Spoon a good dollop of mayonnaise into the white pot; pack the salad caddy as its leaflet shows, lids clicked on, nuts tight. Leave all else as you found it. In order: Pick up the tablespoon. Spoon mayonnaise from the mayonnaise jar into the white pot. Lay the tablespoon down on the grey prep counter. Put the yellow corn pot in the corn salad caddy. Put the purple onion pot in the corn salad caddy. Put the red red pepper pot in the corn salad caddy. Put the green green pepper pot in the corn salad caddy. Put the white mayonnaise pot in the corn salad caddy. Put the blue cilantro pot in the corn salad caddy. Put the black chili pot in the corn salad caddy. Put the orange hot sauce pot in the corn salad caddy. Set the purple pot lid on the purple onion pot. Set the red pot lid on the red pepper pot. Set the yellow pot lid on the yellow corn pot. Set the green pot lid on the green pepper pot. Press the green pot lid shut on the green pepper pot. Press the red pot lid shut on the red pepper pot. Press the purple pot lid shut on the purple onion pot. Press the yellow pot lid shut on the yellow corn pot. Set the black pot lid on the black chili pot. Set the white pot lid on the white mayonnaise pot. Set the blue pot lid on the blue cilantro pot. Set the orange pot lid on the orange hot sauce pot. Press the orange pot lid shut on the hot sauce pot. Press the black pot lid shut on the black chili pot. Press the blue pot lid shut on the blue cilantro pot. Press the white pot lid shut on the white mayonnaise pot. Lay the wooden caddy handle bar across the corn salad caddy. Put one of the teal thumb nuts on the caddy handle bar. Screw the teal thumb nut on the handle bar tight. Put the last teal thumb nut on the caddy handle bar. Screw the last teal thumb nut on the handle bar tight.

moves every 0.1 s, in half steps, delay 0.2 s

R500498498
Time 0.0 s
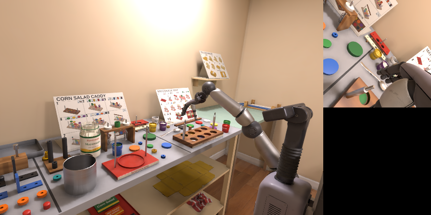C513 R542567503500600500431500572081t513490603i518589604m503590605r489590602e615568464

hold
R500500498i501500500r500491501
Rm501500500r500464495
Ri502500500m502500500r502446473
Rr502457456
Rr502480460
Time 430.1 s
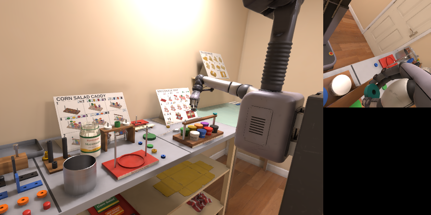C513 R549561521500600500454500411021t512522605i520555606m505556605r491537547e613527497

B500533501
R502498500 B500520501
B500508501
R504500502500500502500
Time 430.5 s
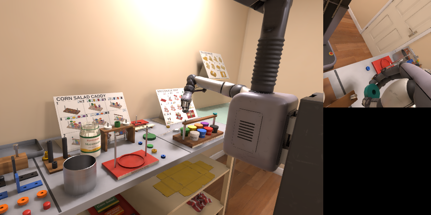C513 R538561510500600500455500411021t512522605i520555606m505556605r491537547e602527486

R504500502
hold
hold
Rt501521493i499489496
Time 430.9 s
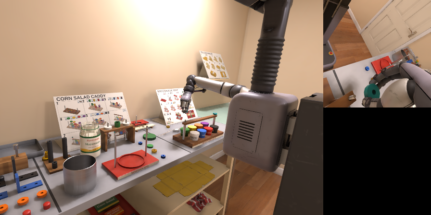C513 R538562511499600499455499411021t512522605i520555606m505556605r491537547e602527486

hold
hold
R502512498
R504524498
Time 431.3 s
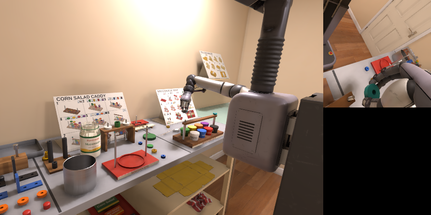C513 R538561511499600500455499411021t512522604i520554605m505556605r491537547e602527486

R506534498
R506538500
R506538500
R506538498
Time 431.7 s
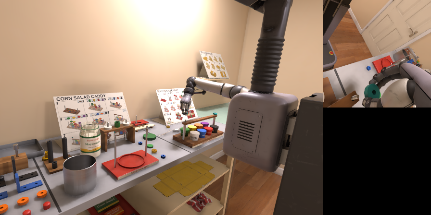C513 R539567511499600500455499411021t512522604i520554605m505556605r491537547e603528486

R504534498
R502532498
R500530498
R500526498
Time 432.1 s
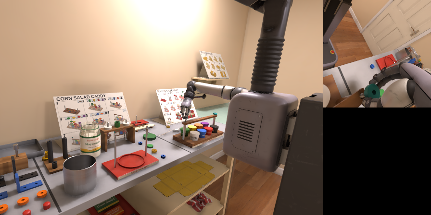C513 R540572511499600500455499411021t512522604i520554605m505556605r491537547e604530486

R500518498
hold
hold
hold
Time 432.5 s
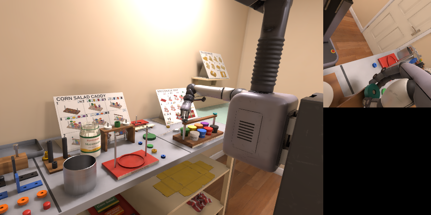C513 R539575511499600500455499411021t512522604i520554605m505557605r491537547e604531486

R500504498500540498500t503521494
R500504498500582498500
R500502498500614500500e606502480
R500502498500628500500
R498502498498632502500
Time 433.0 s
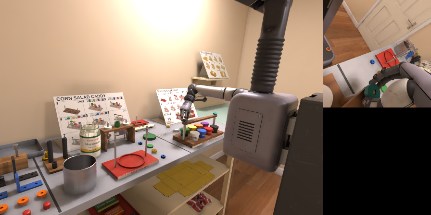C513 R539575511500600501428500430021t512522605i520554605m505557605r491537547e613531485

R498502498498632502500
R498504498498630502500
R498504498498628502500
R498504498500630502500
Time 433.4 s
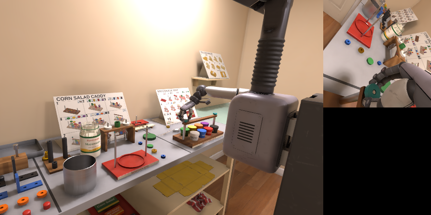C513 R539575511501600500400501495021t512522605i520554605m505557605r491537547e627530481

R498504498500630502500
R498504498500632502500
R498504500500634502500
R498502500502634502500t505521493m499488496e440506526
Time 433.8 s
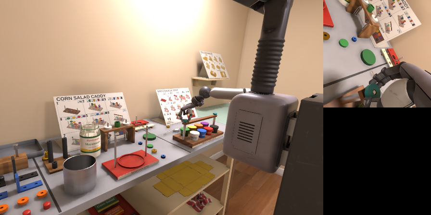C513 R539575511501600499421501561021t511522605i520554605m505557605r491537547e630528479

R498502500502634502500
R498504500502634502500
R498502500502630500500e400502526
R498502500502598500500
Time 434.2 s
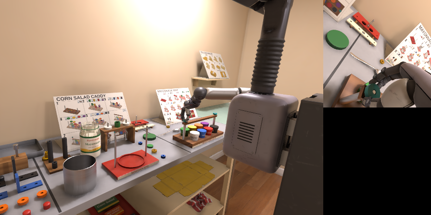C513 R539575511500600499473501596021t513522605i520554605m505557605r491537547e619528483

R498502498502558498500
hold
hold
hold
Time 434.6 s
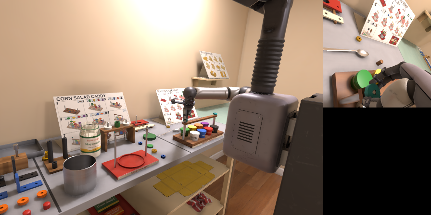C513 R539575511499600500523500597021t513522605i520554605m504556605r491537547e609528486

hold
Rt501512497i499494498m500494498
R498502498500492500500t500501500i500499500m500499500
R498502498500460500500t500499500i500501500m500501500
R498502496500420500500t500498500i500503500m500503500
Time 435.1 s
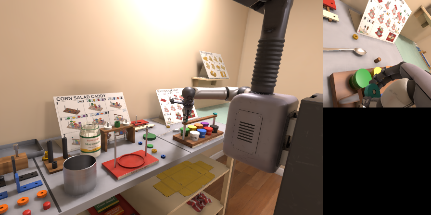C513 R539575511500600500524500597022t513521605i520555605m504557605r491537547e609528486

R500500496500390500500t500497500i500504500m500504500
R502496496500376502500t500493500i500507500m500507500r500499502
R502494494502370502500t500493499i500507500r500498505
R502494494502368502500m501503500r501498505
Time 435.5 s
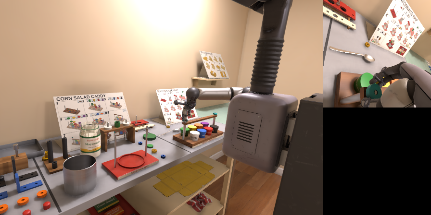C513 R538576511500600499483501599028t513518605i520558605m504560605r491536547e621528483

R500494496502368502500t500499500r501498505
R500494498502370502500r500499504
R500494500502370504500r500500503e510508498
R500494502502370504500
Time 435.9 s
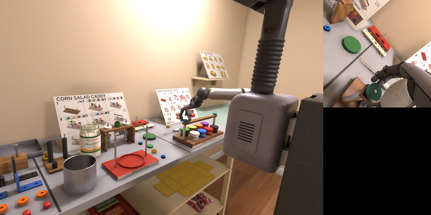C513 R539576510501600499422502562039t513513604i520564605m505564605r492534553e630529479

R500494502502368504500r500500501
R500494500502366504500
R498494498502366504500
R498496496500366504500
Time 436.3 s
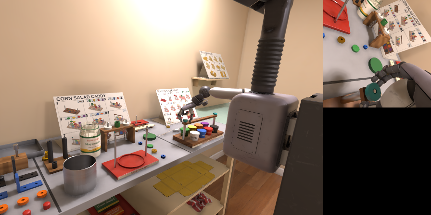C513 R540575511501600500400501495038t513514605i520564605m505564605r492534555e626530481

R498496496500366502500
R498498498500374502500
R500496498500408502500
hold
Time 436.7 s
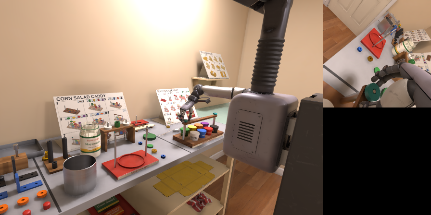C513 R540575511500600500429500429038t513514605i520564605m505564605r491534555e610530486

hold
R502498496500494500500
hold
hold
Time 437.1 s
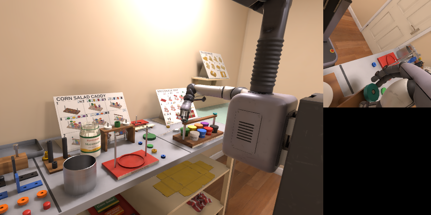C513 R540575511499600500454499411038t513514605i520564605m505564605r491534555e604529486

hold
hold
R498498498t500505500i499496500m500496500
Ri499495500m500495500
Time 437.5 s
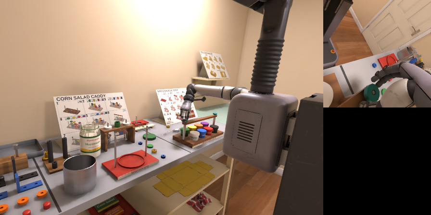C513 R540575511499600499455499411038t513514605i520564605m505564605r491534555e604529486

Rt499505500m500495500
R498498498t499505500i500495500m500495500
Rt500505500i500496500m500495500
Rt500501500i500501500m500499500
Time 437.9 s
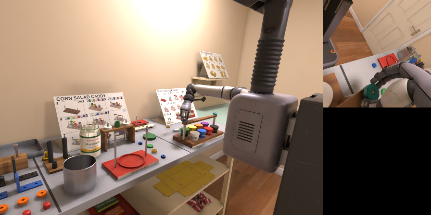C513 R539575511499600499455499411027t513519605i520559605m505559605r491534555e604529486

Rt501511497i500497499m500496498r500500499
R500500498502508500500t502521493i499491498m499491496r500500497
R498500498502546500500t503527489i499488496m499487494
R498498496500590500500t503527489i498487496m499487495
R498498496500626500500t503527489i498486496m500486495r500500498
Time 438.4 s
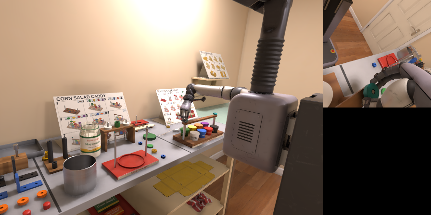C513 R539575511500600500449500414021t513523604i520557605m505556604r491534553e605529486

R498498496498642500500r500500498
R498498498498644502500t503525490m500488495r500500498
R498498498498642502500t503524491i499488496m500488495r500500498
R498498498498636504500t502521493i499489497m500490497r500501498
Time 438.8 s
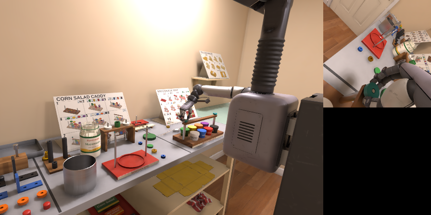C513 R539575511501600501409501460021t512523604i520557605m505556605r491534551e623528482

R498498498500634504500t502519494i499490497m500491497r500501498
R498498498500632504500t502517495i498491498r500501498
R496498500500634502500t503516495i498492498m499492497e494512506
R498498500500638502500t503514496i498493498r500501499e466518518
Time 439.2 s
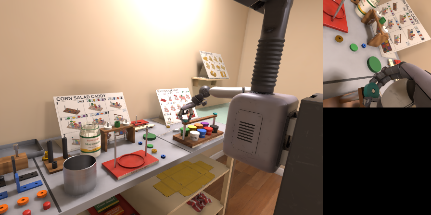C513 R539575511501600500409501542021t511523604i521556605m506557605r491535548e631526479

R498498502500644502500
R498498502502648502500t503515496r500501499
R500498502502652500500t503518495i499491498
R500498500502634500500t503520494i499491498m500491497e398496526
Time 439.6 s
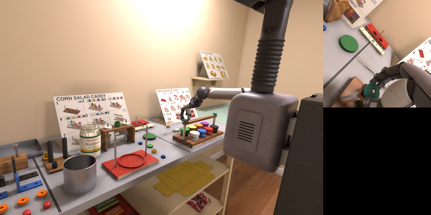C513 R539575511500600499454501589022t512522604i520557605m505556605r491536547e623528482

R500498500502592500500
hold
Rt503519494m500493497
R500498500500506498500t503518495i499493498m500493498
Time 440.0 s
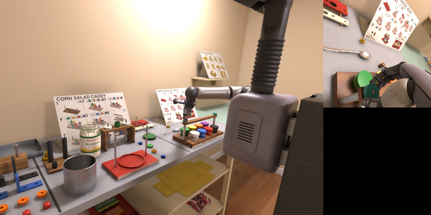C513 R539575511499600500519500598021t512522604i520556605m505556605r491536547e611527485

Rt502517495m500494498
hold
Rt502514496i499494498m500495498
Rt501506499i500498500m500498500
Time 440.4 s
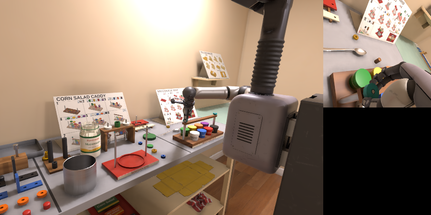C513 R539575511500600500524500597022t512521604i520556605m505556605r491536547e610527486

R500498500500496500500t500499500i500501500m500501500
R500498500500462500500t500499500i500502500m500502500
R500500500500418500500t500498500i500503500m500503500
R500500498500380500500t500497500i500504500m500504500
R500500496500360500500t500494500i500506500m500506500r500499503
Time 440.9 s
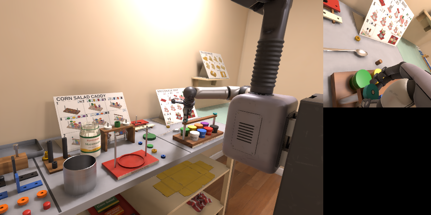C513 R539575512500600500508500600027t512518605i520558605m505558605r491536547e614527485

R500498494502356502500i500505500m500505500r500499504
R498496494502358502500t500497500m500504500r500499504
R498496496502362504500r500499505
R498496498502366504500t500501500i500501500r500499504e520510492
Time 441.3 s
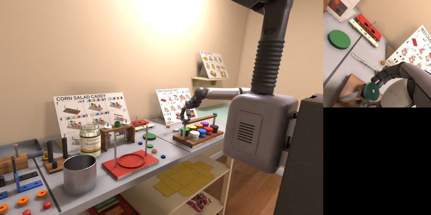C513 R539576511501600499436501577038t512513605i520564605m505564605r491535550e628528480

R498496500502368504500r500499504
R498496502502366504500
R496496500502364504500
R496496498502358504500e422510532
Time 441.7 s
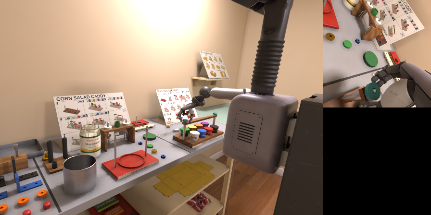C513 R540576511501600499401501514038t512514605i520564605m505565605r492534555e629529480

R496496496500354504500
R498496494500350504500
R498496494500358504500
R498496494500398502500
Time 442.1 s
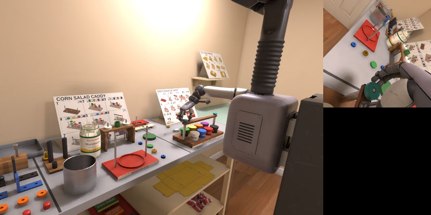C513 R539576511501600500421501439038t512514605i520564605m505565605r492534555e615530485

hold
hold
R502498498500494500500
hold
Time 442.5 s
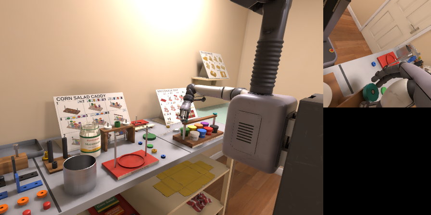C513 R539575511499600500454499411038t512514605i520564605m505565605r492534555e604530486

hold
Rt500501500
R500498498t500506500i500495500m501495500
hold
Rt500505500i500495500m500495500
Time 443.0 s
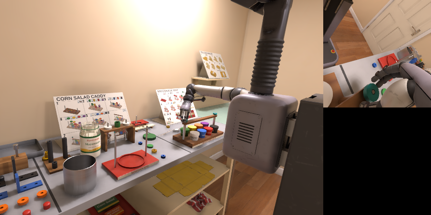C513 R539575511499600499455499411037t512514605i520564605m505564605r492534555e603530486

Rt500505500i500496500m500495500
Rt500500499i500496500m500495500
Rt501505499i500499500m500499500
Rt501516496i499495499m500495498r500500498
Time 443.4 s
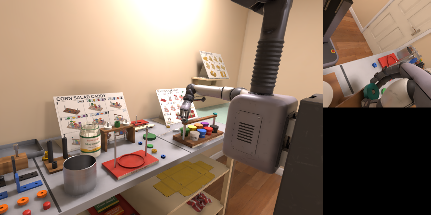C513 R539575511499600500455499411026t512519605i520558605m505558605r492534555e603530486

Rt503528490i498489496m499489495
Rt503532486i498486495m499486493r500500497
Rt503530487
R498496496502528500500t502527489m500487495r500500498
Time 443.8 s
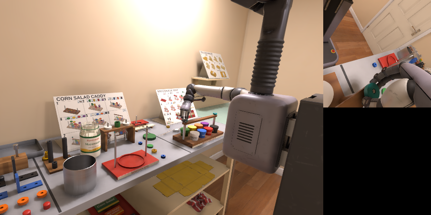C513 R539575511499600499455499411021t513523604i520556605m505557605r492534553e603530486

R498496496502574500500t502529488i498486495m500486494r500500498
R498498496500616500500t501527489i498487496m500487495r500500498e608504484
R498498498500638500500t501524491i499489497m500489496r500500498
R496498498498644502500t500516496i499493499m500493498r500501498
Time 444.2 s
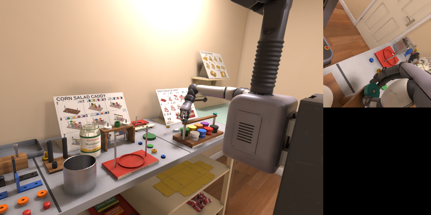C513 R539575511500600501430501429021t513523604i520556605m505556604r492534551e612530485

R496498500498642502500t500514496i499494499r500501498
R496498500498638504500t501515496r500501498
R496498500498636504500
R496498500500634504500e528500488
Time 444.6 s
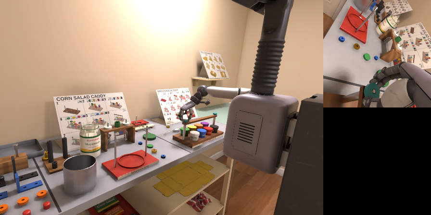C513 R539575511502600500400502499022t512522604i520556605m506557605r492535548e628529480

R498498500500634504500
R498498502500636502500t501515496r500501499
R498498502502640502500
R498498504502646502500e424492530
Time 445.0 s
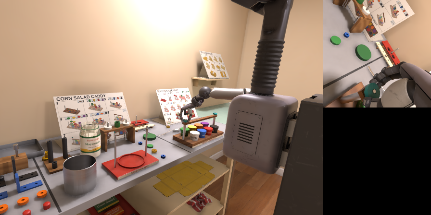C513 R539575511501600499432502573022t512522604i520556605m506557605r491535547e630529479

R500498504502650502500
R500498504502646502500t502512497i499495499m499493498
R502498502502610500500t502514496i499495498
R502498500504566500500t502516496
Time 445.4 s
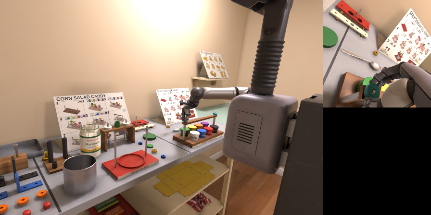C513 R539575511499600499496501600022t512521605i520555605m505557605r491536547e616527484

R502498500502528500500
Rt502518495i499495499m500493498
Rt503519494i499494498m500492497
hold
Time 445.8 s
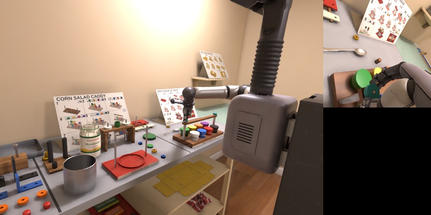C513 R539575511499600500524500597022t512521605i520555605m505556605r491536547e609526485

Rt501511497i500497499m500496498
Rt500501500i500499500m500499500
R502498500500478500500t499499500i500502500m500502500
R500498500500434500500t500498500i500503500m500503500e554510490
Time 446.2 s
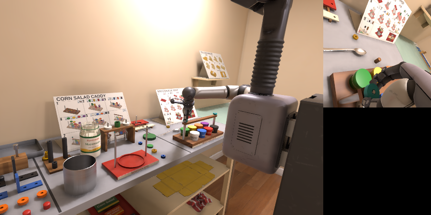C513 R539575511499600500524500597024t512520605i520556605m505556605r491536547e609526485

R500498498500392500500t500497500i500504500m500504500
R502498496500364500500t500494499i500507500m500507500r500499502
R502496496500356500500r500499504
R500496496502356502500t500497500i500504501r500498505
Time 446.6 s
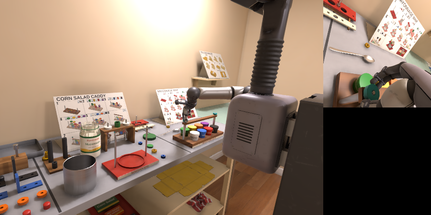C513 R539576512500600499469501595034t512515604i520561605m505562605r492535548e620527483

R496496496502358502500t500500501r500499505
R496496498502364504500t500501500r500499505
R498494500502366504500
R498494500502368504500r500500502e482508510
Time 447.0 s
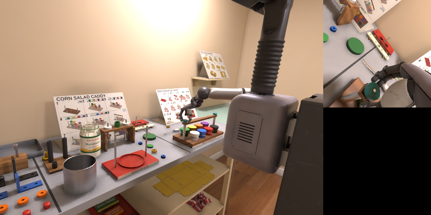C513 R539576511502600499416502554038t512513605i520564606m505565605r492534553e630528479

R498494500502366504500
R496496498500360504500i500501500
R496496496500354504500
R496496496500350504500e388510532
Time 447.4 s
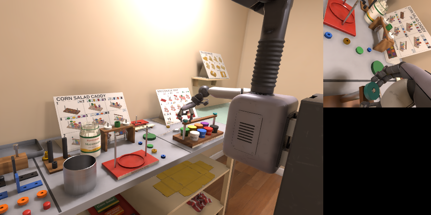C513 R540576511502600500401502484038t512514604i520564606m505565605r492534555e625529481

R498496494500350504500
R498498494498382504500
R500496496498428502500
hold
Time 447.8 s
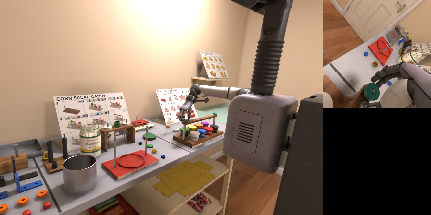C513 R539575511500600500443500418038t512514604i520565606m505565605r492534555e607530486

hold
hold
hold
Rt500505500i500494500m500495500
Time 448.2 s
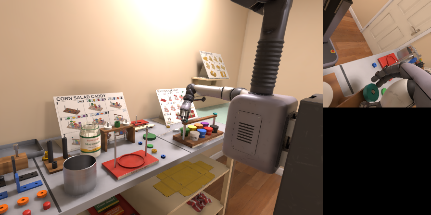C513 R539575511500600499455499411038t512514604i520565606m505565605r492534555e603530486

Rm500491500
Ri500494499m500496500
Rt500504500i500494500m500495500
Ri500496500m501500500
Rt500503500
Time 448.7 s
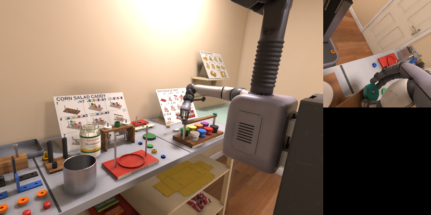C513 R539575511500600500454500411028t512518604i520559605m505559605r492534555e603530486

Rt500501500m500499500
Rt501510497i499494498m499494498r500500499
Rt501516496i499491497m499491497r500500497
Rt502518495i498490497m500491497
R498498498500512500500t502520494i498489497m500490496
R498500498500548500500t502520493r500500498
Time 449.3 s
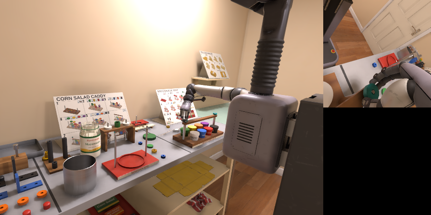C513 R539575511500600500454500411022t513522604i520555605m505557605r492534553e603530486

R498500498500586500500t502519494r500500498
R498498498500614500500t502521493i498488496m499490496r500500498
R498498498500626500500t502522492m499489496r500500498e610500474
R498500500500630502500
